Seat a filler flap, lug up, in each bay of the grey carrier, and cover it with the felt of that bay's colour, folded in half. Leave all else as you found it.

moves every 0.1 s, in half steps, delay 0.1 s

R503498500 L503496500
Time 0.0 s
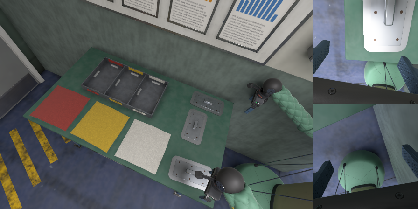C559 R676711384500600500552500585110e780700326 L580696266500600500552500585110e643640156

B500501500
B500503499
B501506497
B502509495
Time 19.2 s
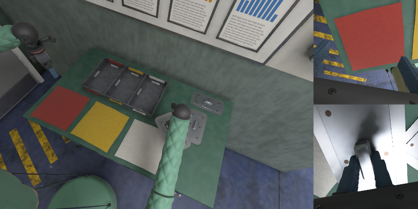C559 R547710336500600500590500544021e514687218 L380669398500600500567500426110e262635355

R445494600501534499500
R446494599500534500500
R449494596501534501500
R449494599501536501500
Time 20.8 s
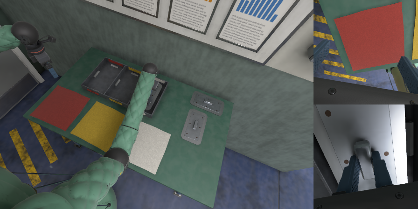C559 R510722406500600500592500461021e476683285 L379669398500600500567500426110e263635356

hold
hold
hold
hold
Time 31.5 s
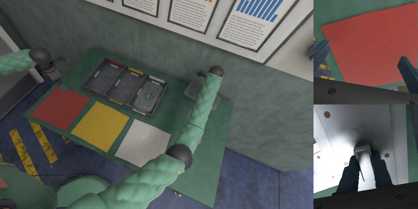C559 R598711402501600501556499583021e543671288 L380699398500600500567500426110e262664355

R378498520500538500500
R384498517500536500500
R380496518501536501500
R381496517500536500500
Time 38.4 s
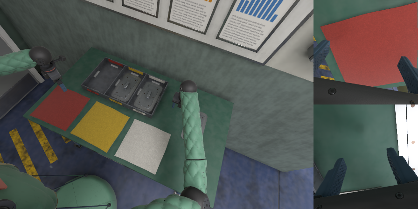C559 R561712371500600500593500463065e558677247 L380699398500600500567500426110e262664355

R596498442
R596506442
R590518444500498500500
R566534457
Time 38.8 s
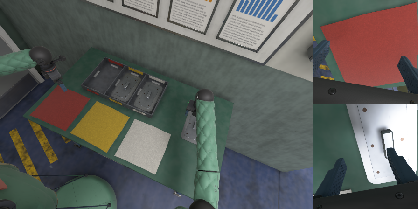C559 R578712361500600500593500463065e564672235 L380699398500600500567500426110e262664355

R535542477
R510536491
hold
hold
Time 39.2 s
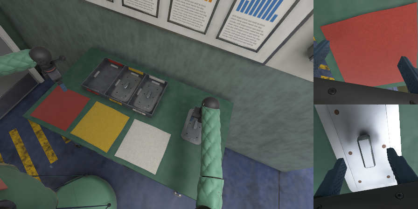C559 R588721355499600500593501464065e565672230 L380699398500600500567500426110e262664355

hold
R499496499
hold
R497496500
R496496501
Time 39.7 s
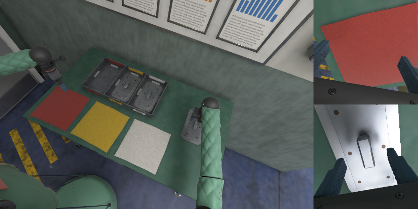C559 R588721355500600500593500464065e565672230 L380699398500600500567500426110e262664355

hold
R497496500
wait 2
R499516496
R499536493500502500500
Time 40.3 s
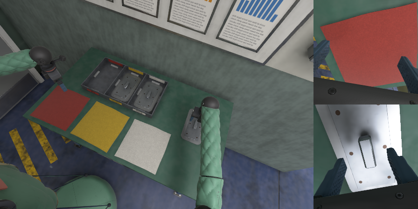C559 R588721355500600500593500464065e564672230 L380699398500600500567500426110e262664355

R498546494
R499538496
R499522499
hold
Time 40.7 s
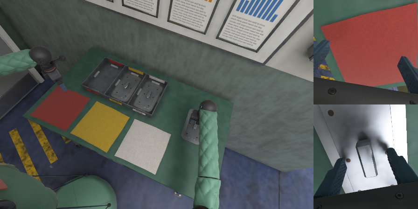C559 R588729355500600500593500463065e563674230 L380699398500600500567500426110e262664355

hold
R499496499499500499460
R500496497500500500460
R499496499500500500460
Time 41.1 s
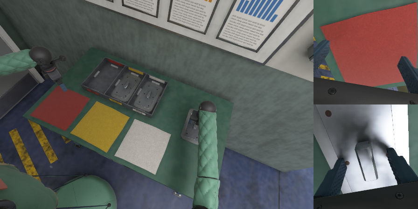C559 R588730355500600500593500463065e562675230 L380699398500600500567500426110e262664355

R497496497500500500460
R499496499500500500460
R499496499500500500474
R499496499
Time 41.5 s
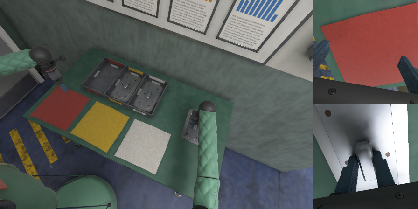C559 R588730355500600500593500463024e562675230 L380699398500600500567500426110e262664355

hold
R499492499
R496468498
R491438502
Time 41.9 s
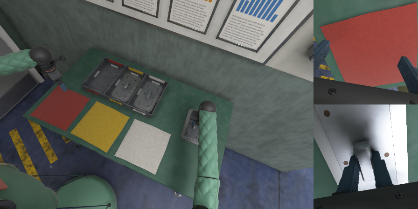C559 R588730355500600500593500463021e562675230 L380699398500600500567500426110e262664355

R474414513
R450408525
R425430540
R408456550
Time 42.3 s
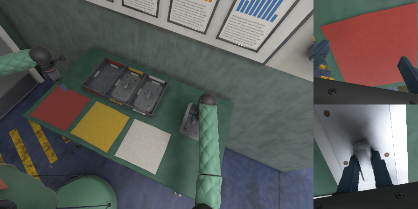C559 R581714358500600500593500463021e564672232 L380699398500600500567501426110e262664355

R401482554
R399490555
R398494553e468524569
R398494553
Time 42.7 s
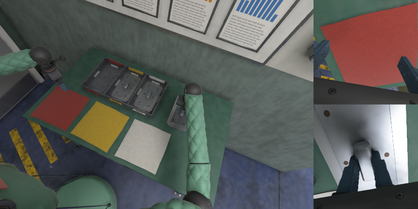C559 R561711369500600499593500463021e559676243 L380699398500600500567500426110e262664355

R402494552
R399496552
R399494552
R398494553e466504576
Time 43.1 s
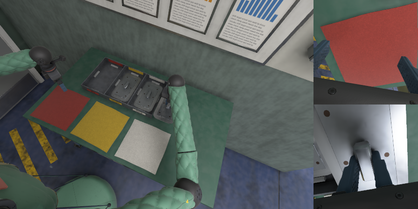C559 R541711381500600500593500463021e552681255 L380699398500600500567500426110e262664355

R399496552e476490572
R404494551e469494573
R399496552501502501500e453508577
R402496552
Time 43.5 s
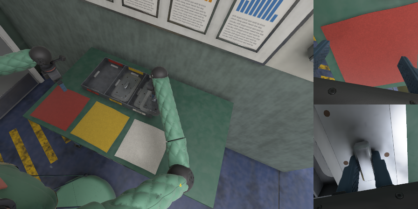C559 R522711391500600499593500463021e546681269 L379699398500600500567500426110e262664355

R402494552
R402492552
R401496551
R402494552
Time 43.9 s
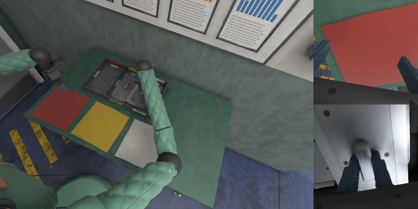C559 R499711403500600500592500462021e535684283 L379699398500600500567500426110e262665355

R402494552
R399494552
R404494551
R401494551e428486572
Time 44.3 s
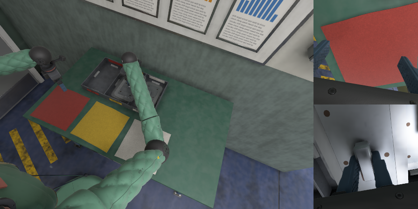C559 R478711415500600500592500462021e521685297 L379699398500600500567500426110e262665355

R401494551e426482571
R402494552e422480569
R404494551e418480567
R402494549500502500500e415476567
